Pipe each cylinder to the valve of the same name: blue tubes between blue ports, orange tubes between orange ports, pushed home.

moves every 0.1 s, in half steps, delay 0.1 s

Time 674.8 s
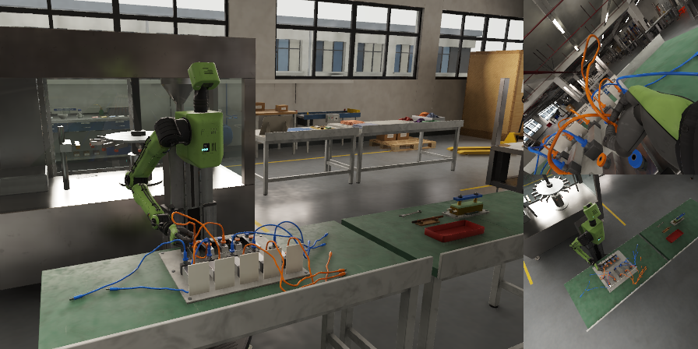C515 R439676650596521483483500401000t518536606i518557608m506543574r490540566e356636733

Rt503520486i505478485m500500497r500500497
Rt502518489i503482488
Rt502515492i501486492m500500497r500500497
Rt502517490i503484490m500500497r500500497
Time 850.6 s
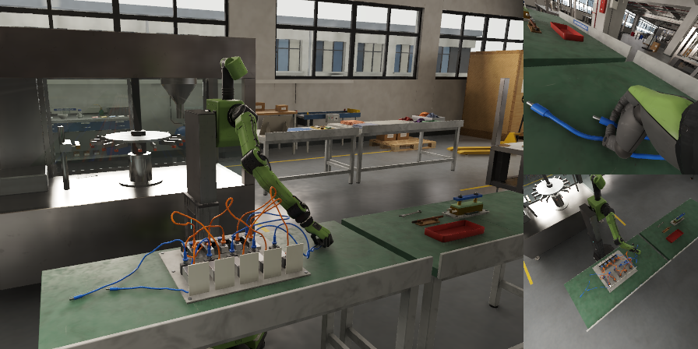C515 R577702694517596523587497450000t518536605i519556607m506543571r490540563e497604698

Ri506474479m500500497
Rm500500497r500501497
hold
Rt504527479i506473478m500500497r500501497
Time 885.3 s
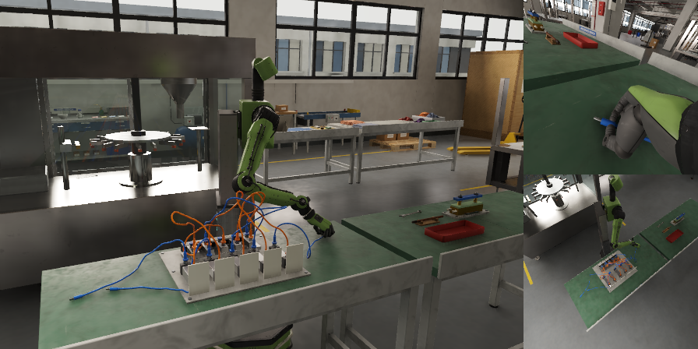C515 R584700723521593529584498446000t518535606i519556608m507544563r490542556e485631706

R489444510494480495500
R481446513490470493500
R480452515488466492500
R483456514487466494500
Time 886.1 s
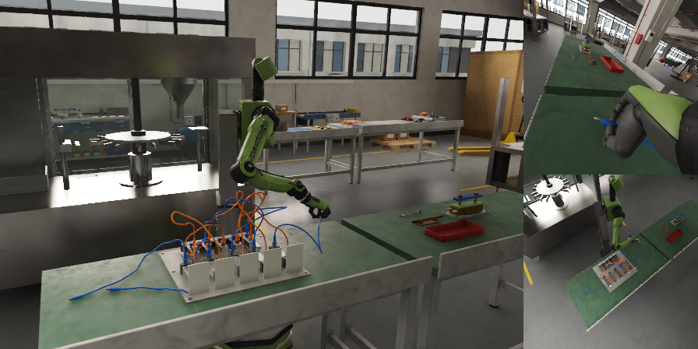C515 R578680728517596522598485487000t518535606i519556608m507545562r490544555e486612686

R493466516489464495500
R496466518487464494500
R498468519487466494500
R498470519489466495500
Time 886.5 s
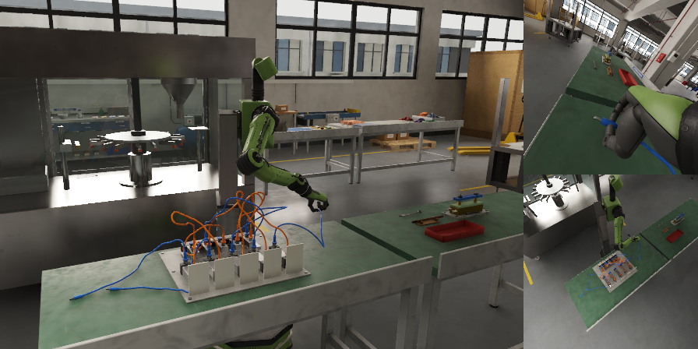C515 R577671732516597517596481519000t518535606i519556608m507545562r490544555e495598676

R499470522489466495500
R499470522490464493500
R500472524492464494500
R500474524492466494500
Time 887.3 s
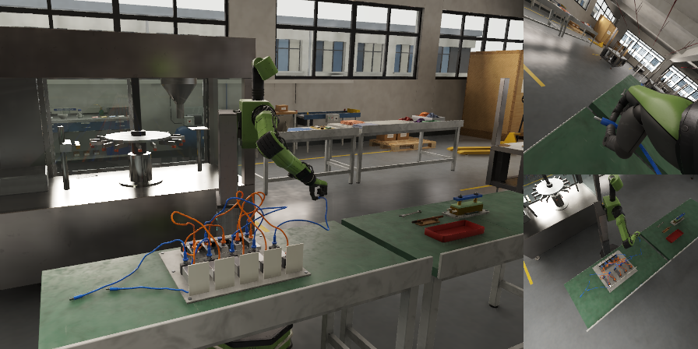C515 R577659742519597513570477568000t518535606i519556608m507545562r490544555e516578668

R503472528495464491500
R503470528495466491500
R501470527496466489500
R499470528496464489500
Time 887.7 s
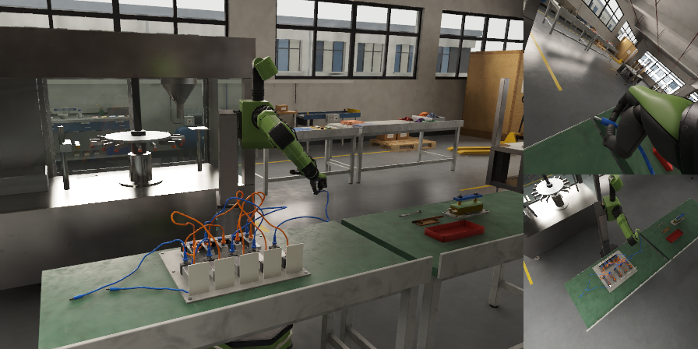C515 R578652748523596514548476585000t518535606i519556608m507545562r490544555e527569669

R499470528496464489500
R499470526497466488500
R500468524497466488500
R497466523498464490500
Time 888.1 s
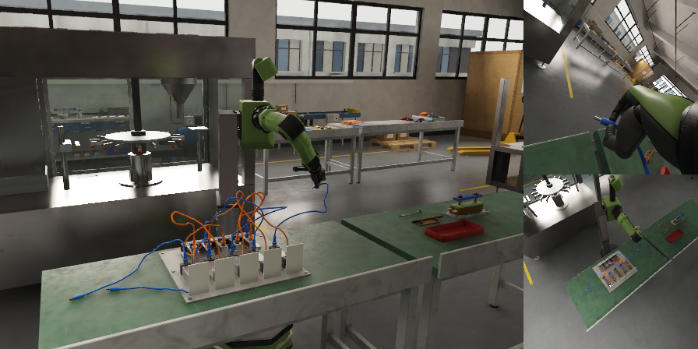C515 R578645754527595518521476595000t518535606i519556608m507545562r490544555e536560671

R496468524498464490500
R497470521497466488500
R496470518498470490500
R496476514499476493500
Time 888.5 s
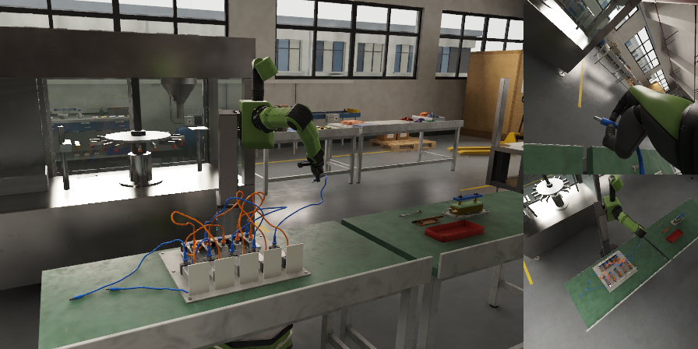C515 R577639759529593523497477597000t518535606i519556608m507545562r490544555e543553674

R496484509499484493500
R498490505500490496500
hold
hold
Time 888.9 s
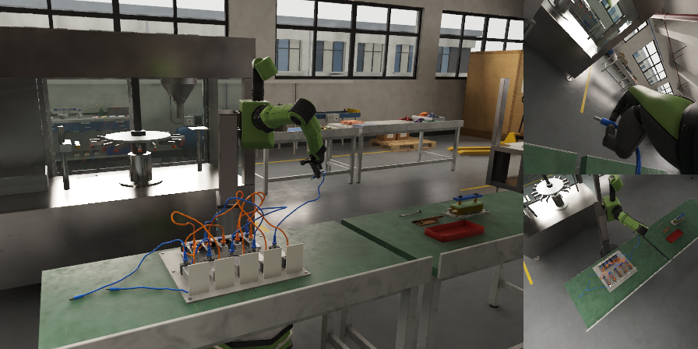C515 R576636760530592526485478596000t518535606i519556608m507545562r490544555e546547676

Rt501514492i503486491
Rt502517490i504483489
Rt502520487i504481486
Rt503524484i505478483 B499500499
Rt503526481i506476480 B494500493
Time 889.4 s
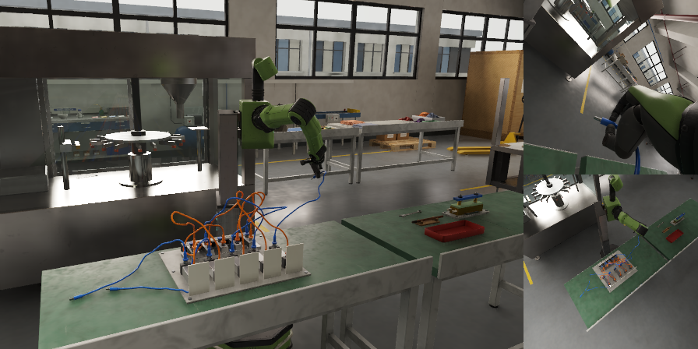C515 R576636760530592526486478596000t518536606i519556608m507545562r490544555e545548676

Rt504527479i506475478 B484500483
R496498500498500499500t503524483i505477482m500501500 B471501470
Rt503520487i505480486m500501498r500501499 B460502457
R487496499t502516490i504484489r500501498 B451502448
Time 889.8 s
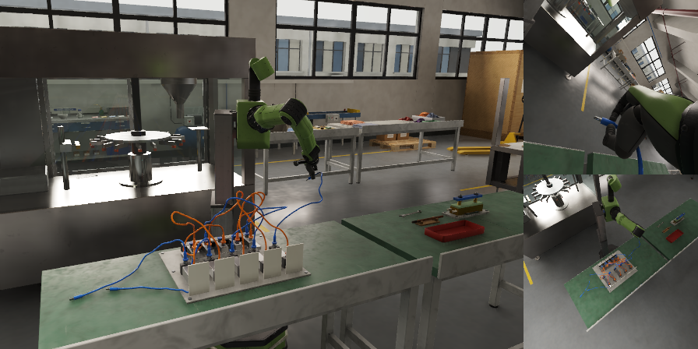C515 R563636752531592522493479597000t518536606i519556608m507545562r490544555e525547671

Rt501512492i503487491r500500499 B444503442
Rm500500501 B439504437
B437504434
Rt501513493i503488492r500500501 B436504435
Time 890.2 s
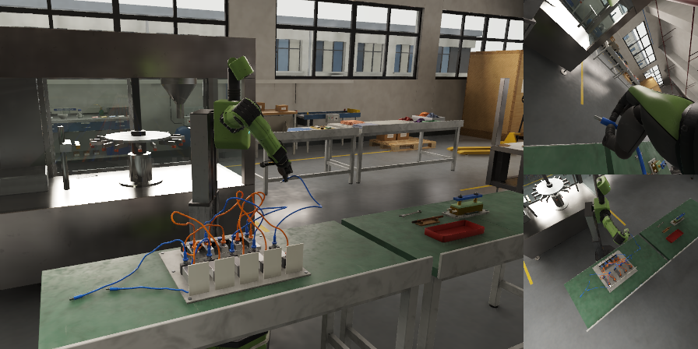C515 R532636739535592517509478597000t518535606i519555608m507546561r490544554e489547666

B437504436
B441504440
B447503447
B455503456
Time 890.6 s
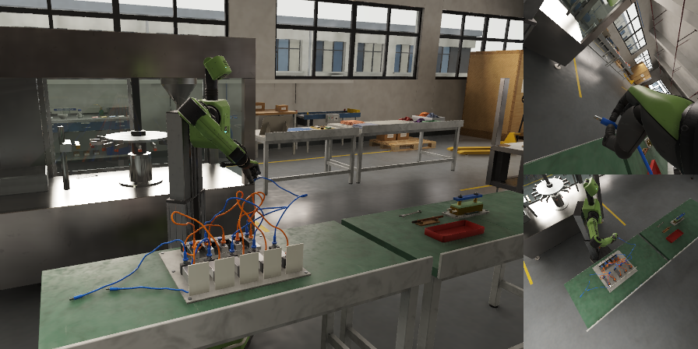C515 R494636731538592510528478594000t518535606i519555608m507546562r490544555e437547667

B465502466
B477502478
B488501490
hold
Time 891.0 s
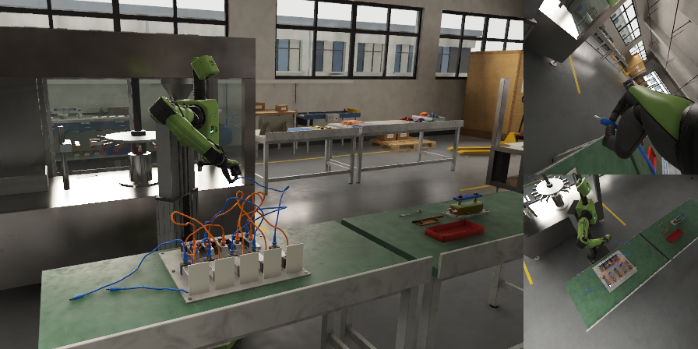C515 R474636730539592506536478591000t518535606i519555608m507546562r490544555e407547673

hold
R504500500
hold
hold
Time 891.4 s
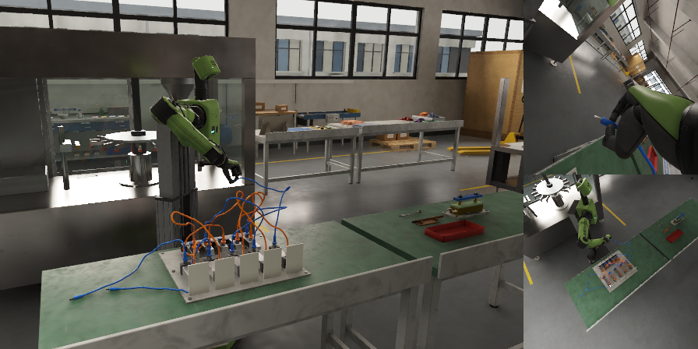C515 R475636730538592507536479591000t518535606i519555608m507546562r490544555e406547673

hold
hold
hold
hold
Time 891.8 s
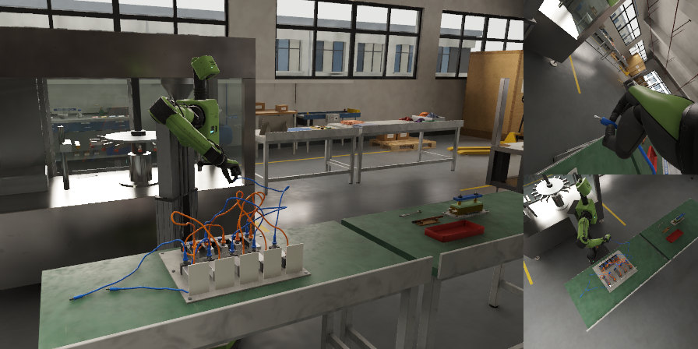C515 R475636730538592506536479591000t518535606i519555608m507546562r490544555e406547673

hold
R500496500
R512484499499496493500
R526470492498492484500
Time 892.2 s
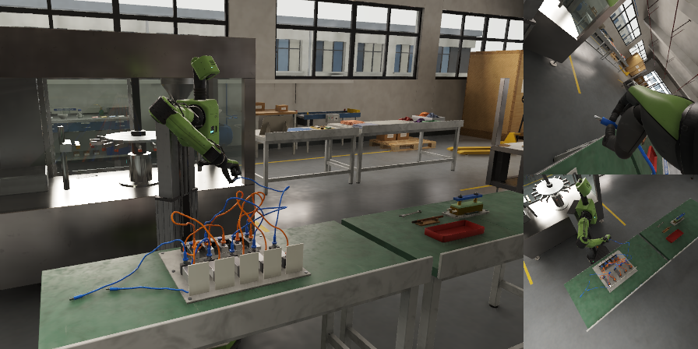C515 R475635730539592507536478591000t518535606i519555608m507546562r490544555e406547673

R539462471498490475500
R546464451493492471500
R542490431487504475500t501516491i503485490m500499501
R532520418484514482500t502519489i504483488
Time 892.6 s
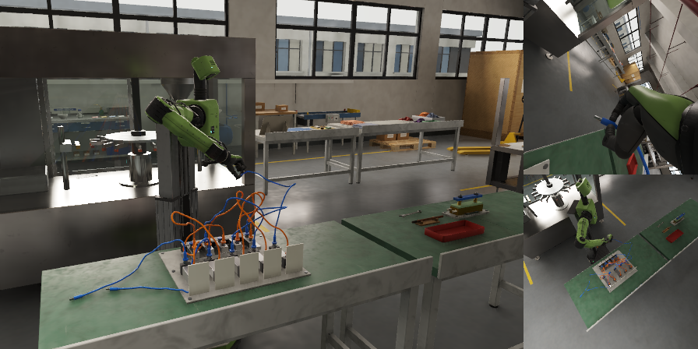C515 R485628719556583503527478594000t518535606i519555608m507545562r490544555e400548673

R519542412482520487500
R507552416479522493500t501514492i502487491m500501499
R494560421479522497500i503486491
R481566426479522497500t502517490i503484489
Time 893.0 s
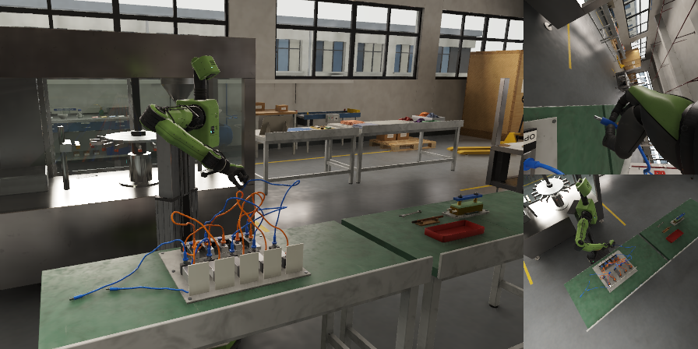C515 R487639700560578483541489591000t518535606i520555608m507546562r490544555e395557673

R468572440477520497500t502520487i503481486m500500501
R456574456476516496500t503522485i505479484
R449572477478510495500t503525482i505477481
R448566499482504492500t504527480i506475479
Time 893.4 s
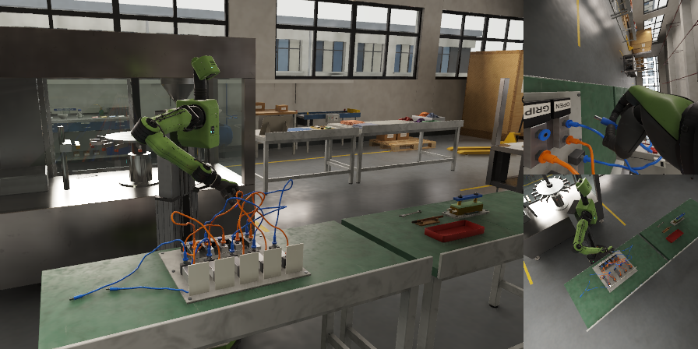C515 R479653689560572465550501586000t518536606i519555608m507546563r490544555e386568675

R452556514485502489500t503524483i505478482m500500499
R460548517487502485500t502520487i504481486m500500498r500500499
R475536511486506478500t502515490i504484489r500501499
R493526501485510474500t501512493i502487492r500500499
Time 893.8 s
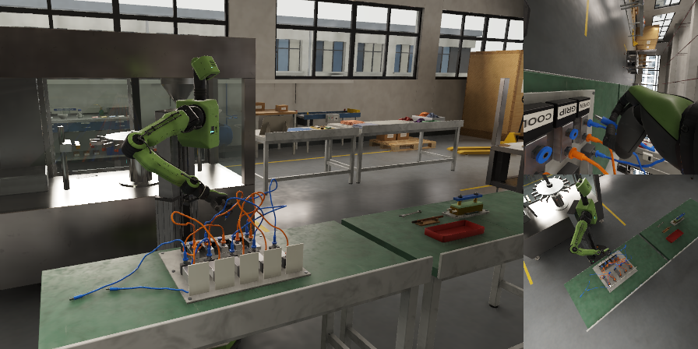C515 R470664691565561456553505585000t518536606i519556608m507546561r490544555e371585685

R510518487485516474500
R522516475485520476500m500500501r500500501
R528518467487522481500
R528520467489522484500
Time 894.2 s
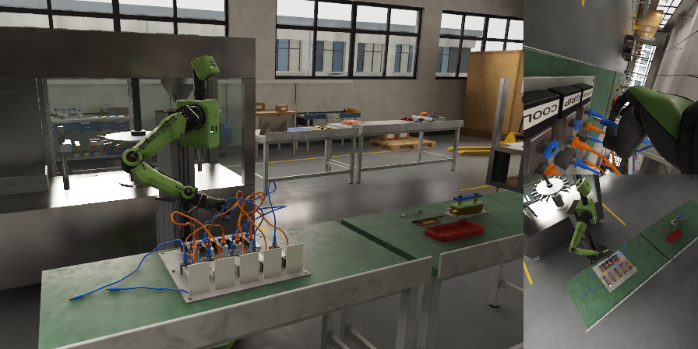C515 R473668686569543441564503577000t518535606i521555608m507546561r490544555e363606702

R523518473493518490500
R517514481496514494500
R509508491t502513492r500499500
R503502497498502499500m500499501
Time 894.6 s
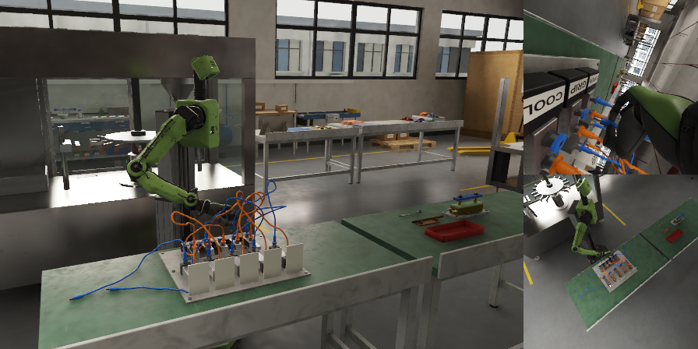C515 R477672681563535431573502568000t517535606i521555608m507546562r490544555e366620713

R500500500
hold
hold
hold
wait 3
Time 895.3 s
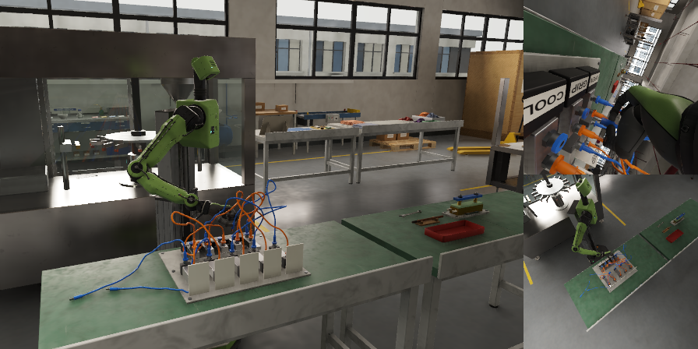C515 R477672680563535431573503568000t518535606i521555608m507545563r490543555e366620713

R500500500499500497500
R501502498500498491500
R503504499499496487500
R502506501498496486500t503513493
R500506500496494485500
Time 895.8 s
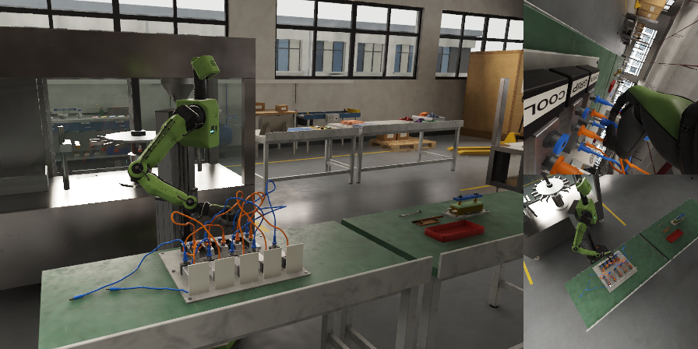C515 R477672680566531432572499569000t518535606i521555608m507545563r490543555e367621715

R500504500498494486500
R500502500498496486500
R499504502498496486500
R497506503498498490500
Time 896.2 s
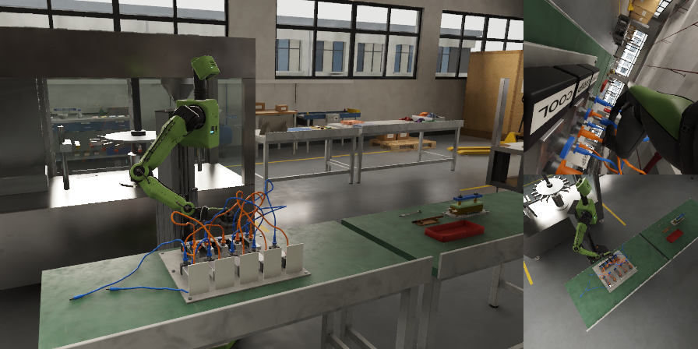C515 R477672680572520434569492572000t518535606i521555608m507545563r490543555e368625718

R499508502498502495500
R500508500499504497500
R500510500500506500500
R500512500
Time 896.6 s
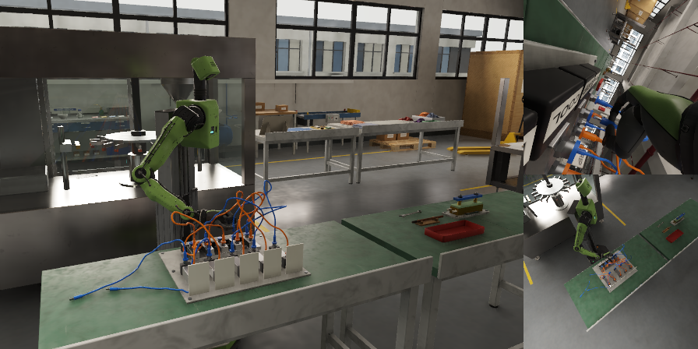C515 R477674681573517433569490572000t518535606i521555608m507545563r490543555e369627720

R499512502500504500500
R500512500500504500500
R498512499t504515491i501486491
R498514499502504501500t504519488i502483488
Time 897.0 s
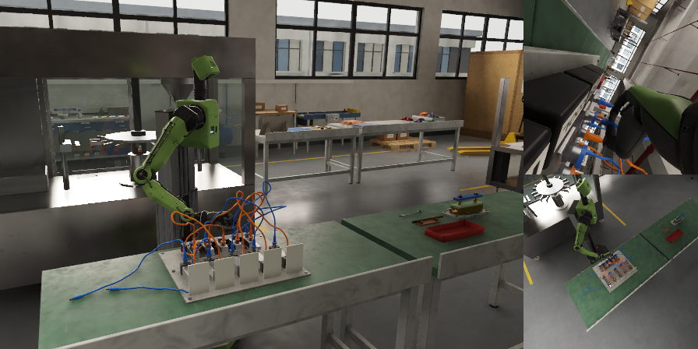C515 R477676681571516431571490570000t518535606i521555608m507545563r490543555e370629722

R498514499502504501500t505522485i503480485
R501506498500502500500t505524483i505478483
Rt506527480i506476480
Rt506528479i506476479
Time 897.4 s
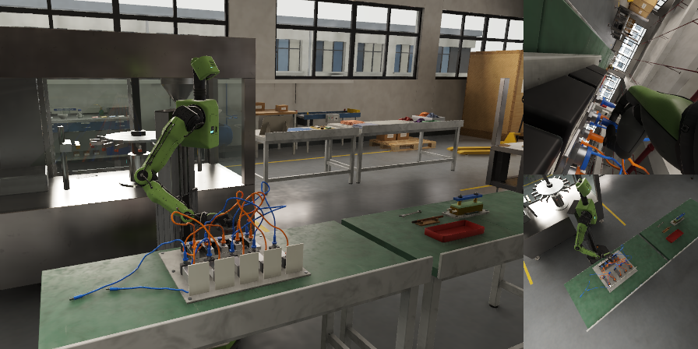C515 R477677680570517430572490569000t517535606i519555608m507545563r490543555e371630723

R500504500
hold
hold
R499508502
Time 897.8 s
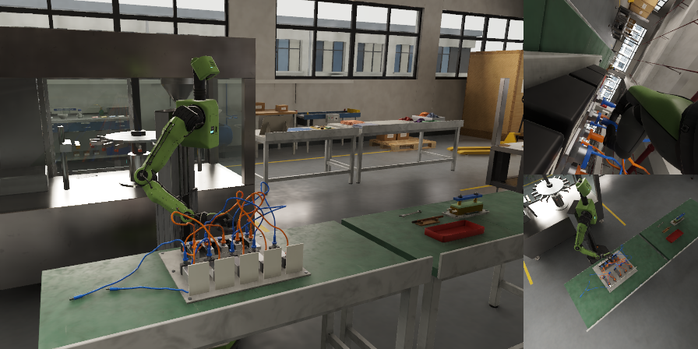C515 R477677680570517430572490569000t517536606i519556608m507545563r490543555e371630723

R498514504500504500500
R497518501
R495520498502504501500
hold
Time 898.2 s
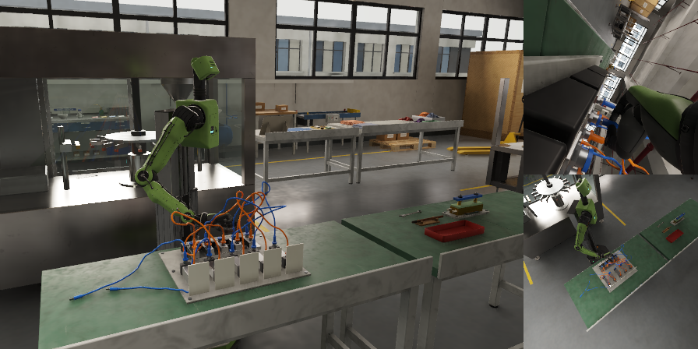C515 R477678681569516429572490569000t516536606i519556608m507545563r490543555e371631724

Rt506526480i506475478
hold
hold
hold
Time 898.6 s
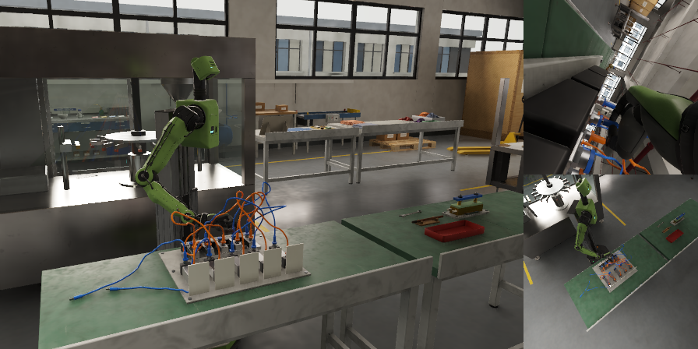C515 R477679681569516429572490568000t514537605i519556608m507545563r490543555e372631724

hold
R493516497
R490518493
R487520490
R487524490
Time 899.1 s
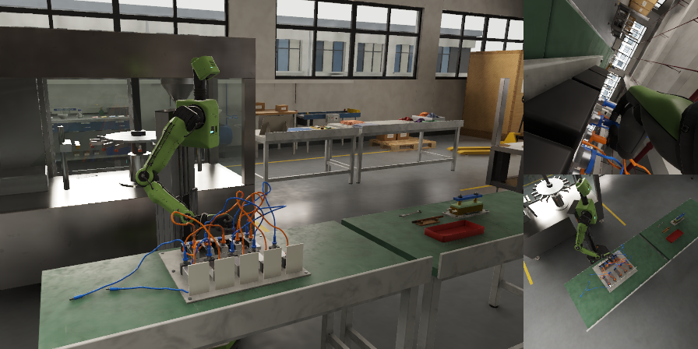C515 R477679681569516429572489568000t513537605i519556608m507545563r490543555e372631724

R486524492500504504500
R486524492
hold
hold
hold
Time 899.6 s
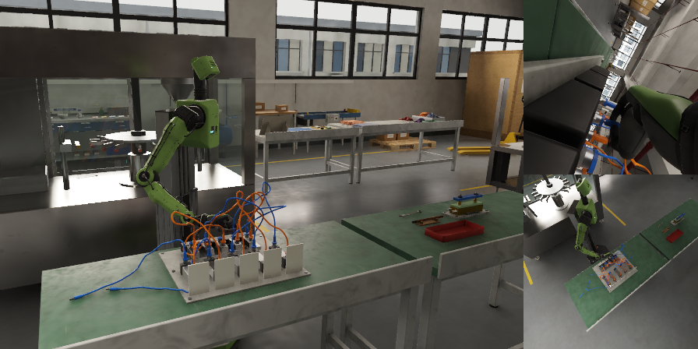C515 R477679681569516429573489568000t511538604i519557608m507545563r490543555e372632724

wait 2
R485524489
R482528486501504503500
R483532484
R481534483
R482530486500504504500
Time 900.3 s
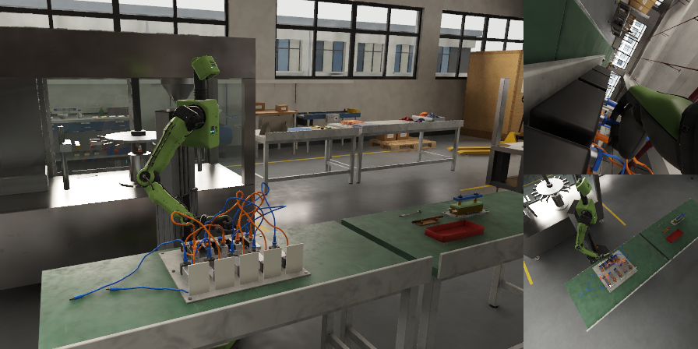C515 R477681680568516428573488567000t511540604i518558608m507545563r490543555e373633725

R480530487499504506500t510522483i507472478
hold
R482526487
hold
hold
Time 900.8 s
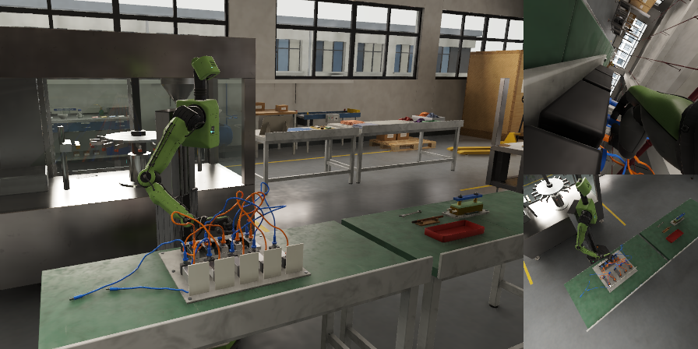C515 R476682679568515428574488567000t511541603i518559608m507545563r490543555e374633725

R485514489507502503500
R491506491514500502500
R494500493510498502500
R497494497
